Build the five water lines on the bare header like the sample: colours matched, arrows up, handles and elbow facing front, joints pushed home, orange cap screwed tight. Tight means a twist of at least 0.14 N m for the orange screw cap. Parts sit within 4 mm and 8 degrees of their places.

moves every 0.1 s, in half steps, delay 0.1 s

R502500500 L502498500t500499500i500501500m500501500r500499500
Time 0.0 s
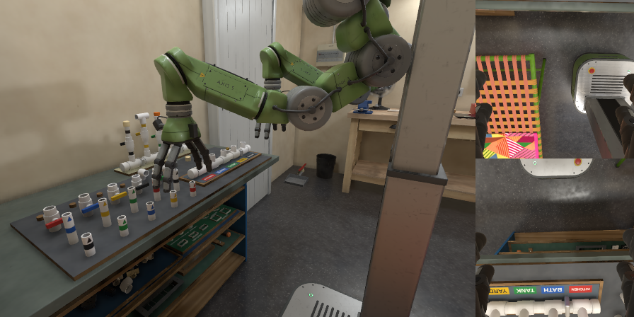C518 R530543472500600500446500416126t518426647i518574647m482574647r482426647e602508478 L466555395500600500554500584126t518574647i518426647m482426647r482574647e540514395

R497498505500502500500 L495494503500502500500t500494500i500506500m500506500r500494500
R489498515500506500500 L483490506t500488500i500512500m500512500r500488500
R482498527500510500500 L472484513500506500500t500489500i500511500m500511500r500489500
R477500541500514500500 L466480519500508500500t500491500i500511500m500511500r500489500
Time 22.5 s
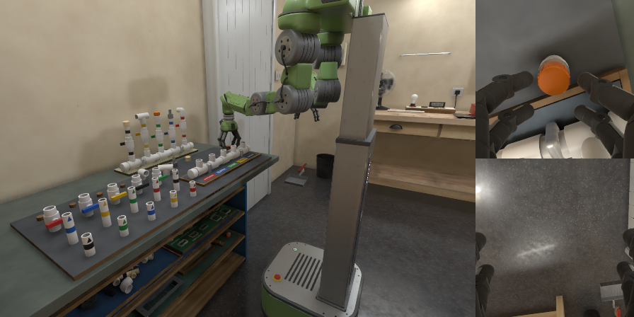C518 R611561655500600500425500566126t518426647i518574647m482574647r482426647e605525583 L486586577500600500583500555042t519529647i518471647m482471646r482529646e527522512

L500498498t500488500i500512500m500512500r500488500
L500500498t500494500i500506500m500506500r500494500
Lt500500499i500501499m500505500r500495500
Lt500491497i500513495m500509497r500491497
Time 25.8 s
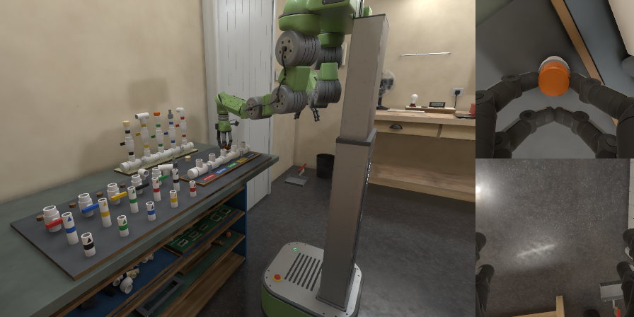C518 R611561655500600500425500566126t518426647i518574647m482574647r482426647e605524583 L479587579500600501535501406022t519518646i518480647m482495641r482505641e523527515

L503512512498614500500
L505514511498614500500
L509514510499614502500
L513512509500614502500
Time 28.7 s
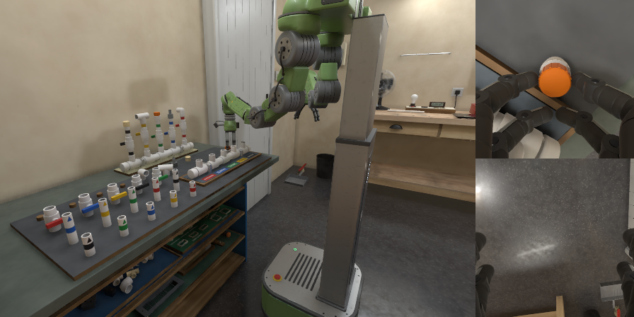C518 R611561655500600500425500566126t518426647i518574647m482574647r482426647e605524583 L487587581500600500494500600033t519524647i518475647m482489643r482511643e526537516

L500498506500454500500m500490502r500510502
L496498509500424500500
L492498510502402500500m500497501r500503501
L490498511502390500500
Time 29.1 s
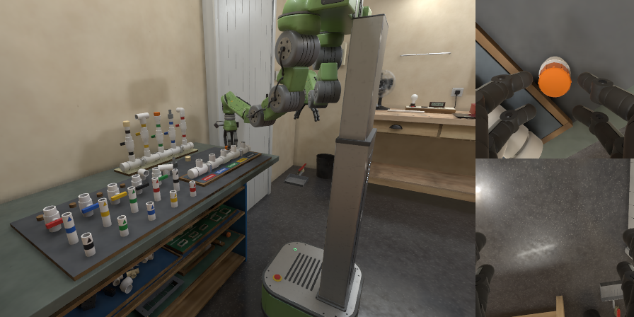C518 R611561655500600500425500566126t518426647i518574647m482574647r482426647e605524583 L487587583500600499463501593042t519529647i518471647m482473646r482527646e526535517

L488498509500388500500
L485498506500388500500
L485498504500388502500
L485498500500388502500
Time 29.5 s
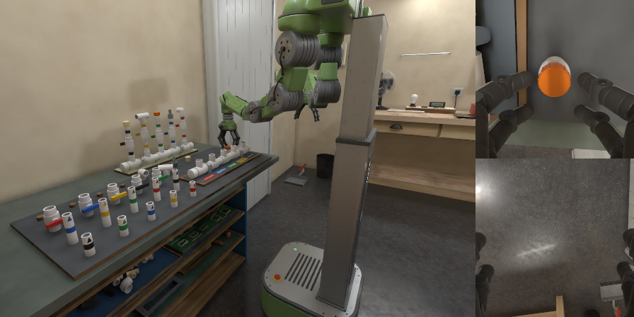C518 R611561655500600500425500566126t518426647i518574647m482574647r482426647e605524583 L484587585500600500408500539042t519529647i518471647m482471647r482529647e524531519

L484498496500388500500
L483498492500388500500
L485498489500388500500
L488498486500388500500
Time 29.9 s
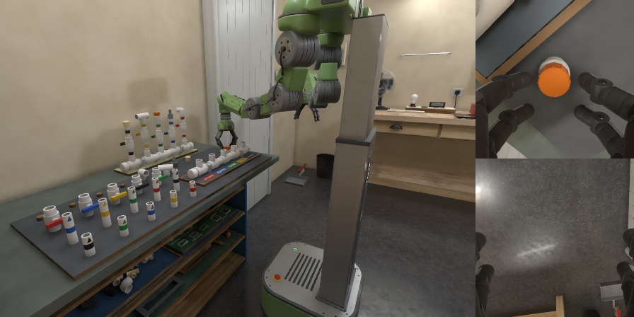C518 R611561655500600500425500566126t518426647i518574647m482574647r482426647e605524583 L481587585500600500408500461042t519529647i518471647m482471647r482529647e522527520

L490500484500388500500
L493498481500388500500
L497498480500388500500
L501500479500388500500
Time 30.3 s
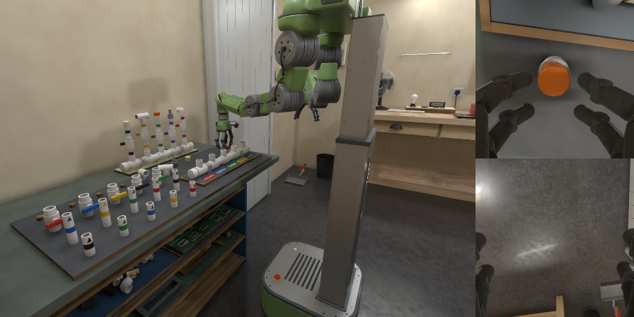C518 R611561655500600500425500566126t518426647i518574647m482574647r482426647e605524583 L479587582500600500465500406042t519529647i518471647m482471647r482529647e521525518

L501498481500388500500
L506498482500388500500
L510498483500388500500
L513498484500388500500
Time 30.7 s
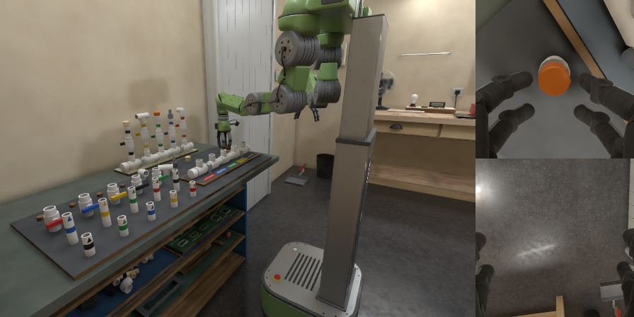C518 R611561655500600500425500566126t518426647i518574647m482574647r482426647e605524583 L479587579500600500543500410042t519529647i518471647m482471647r482529647e523522515

L514498488500388500500
L516500490498388500500
L519500493500388500500
L518498497500388500500
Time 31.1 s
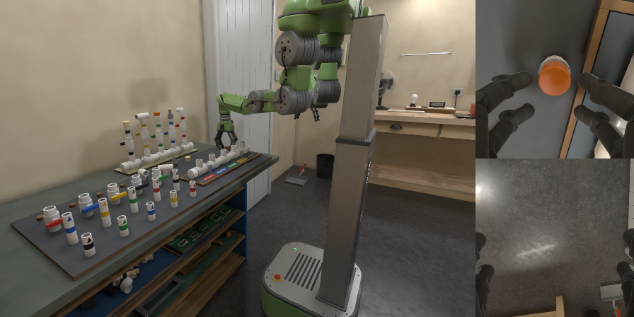C518 R611561655500600500425500566126t518426647i518574647m482574647r482426647e605524583 L482587577500600500595500469042t519529647i518471647m482471647r482529647e525520513

L516498500500392500500
L513498503500410500500
L511498501500434500500
L506498500500464500500
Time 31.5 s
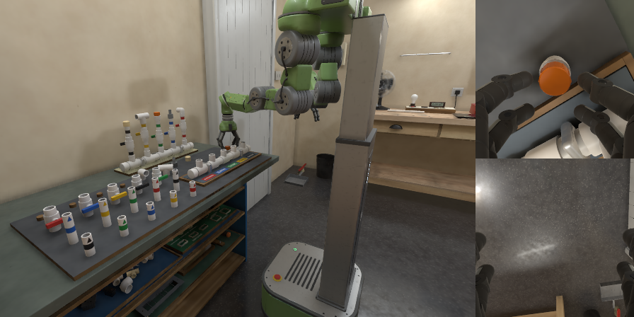C518 R611561655500600500425500566126t518426647i518574647m482574647r482426647e605524583 L485587577500600500591500541042t519529647i518471647m482471647r482529647e526516512

hold
hold
hold
Lt500495500i500506500m500506500r500494500
L499496496t500489500i500511500m500511500r500489500e500506500
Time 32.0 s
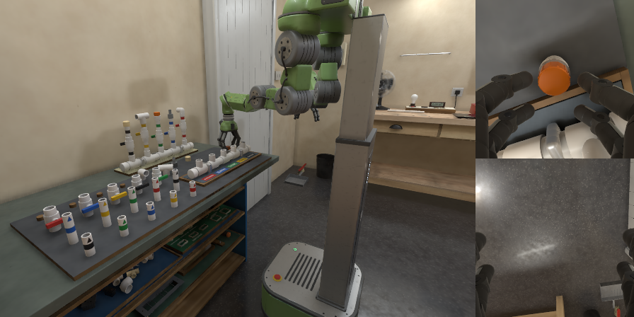C518 R611561655500600500425500566126t518426647i518574647m482574647r482426647e605524583 L486587577500600500583500555042t519529647i518471647m482471647r482529647e527516512

L499498496t500488500i500512500m500512500r500488500e500510500
Lt500496499i500506498m500506498r500494498
Lt500486494i500522491m500520491r500480491
Lt500474486i500538479m500534480r500466480
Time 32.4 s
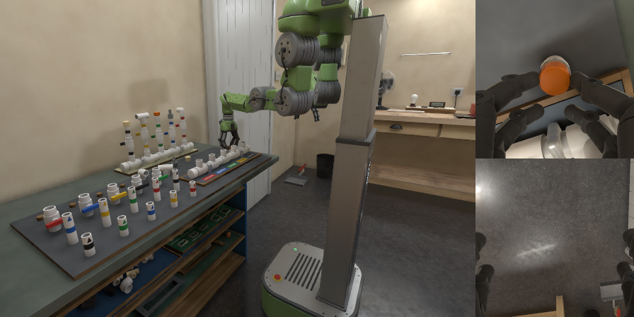C518 R611561655500600500425500566126t518426647i518574647m482574647r482426647e605525583 L486586577500600500584500555026t519521647i518479647m482482646r482517646e527517512

L500500498t500467481i500545471m500538474r500462474
Lm500529481r500471481
Lt499467482i500547470m500530480r500470480
hold
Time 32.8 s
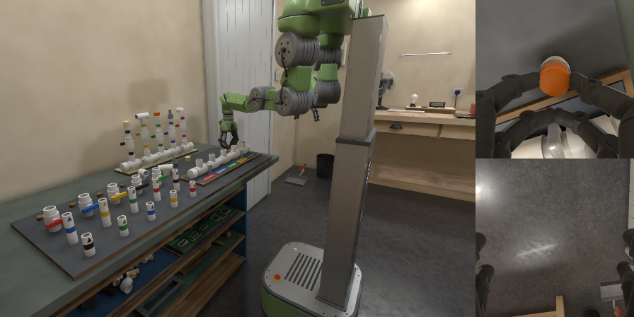C518 R611561655500600500425500566126t518426647i518574647m482574647r482426647e605524583 L485587577500600500584500555022t519518645i518480646m482495640r482505640e527517512

hold
L501500498
L501502496
L501506496
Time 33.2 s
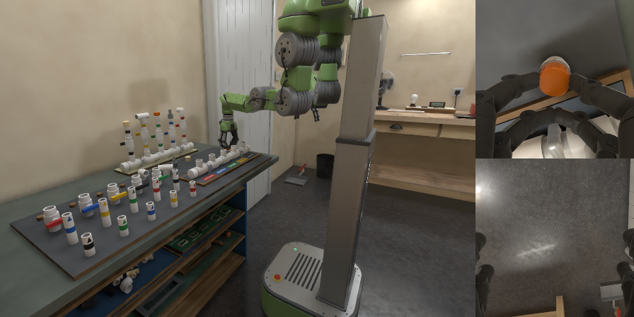C518 R611561655500600500425500566126t518426647i518574647m482574647r482426647e605524583 L485587577500600500584500555022t518518645i518480646m482495641r482505641e527517512

L501510496
L502512493
hold
hold
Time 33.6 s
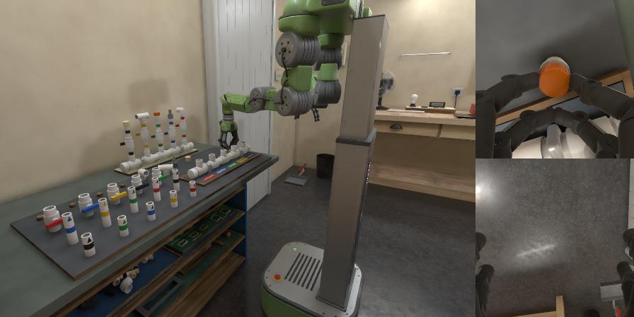C518 R611561655500600500425500566126t518426647i518574647m482574647r482426647e605524583 L486587577499600501584500555022t518518645i518480646m482495641r482505641e527517512

L500512494
L500512494498504499500
L498512492498522499500
L496512491498546499500
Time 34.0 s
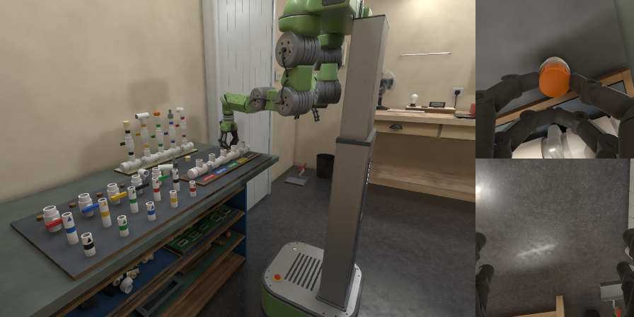C518 R611561655500600500425500566126t518426647i518574647m482574647r482426647e605525583 L485587577499600501585500553022t518518645i518480646m482495641r482505641e527517512

L491512490498576499500
L487512489498600499500
L483512492498610499500
L484512496498614499500
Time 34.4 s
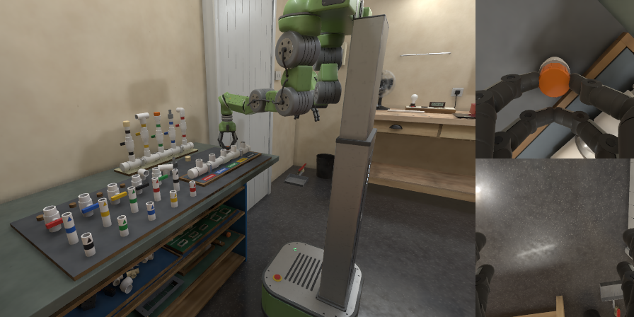C518 R611561655500600500425500566126t518426647i518574647m482574647r482426647e605525583 L483587577499600501600501499022t518518645i518480646m482495641r482505641e526519512

L485512500498614499500
L486512502498614500500
L487512505498614500500i499547470m500530479r500470479
L490512509498614500500t501468483i499547470
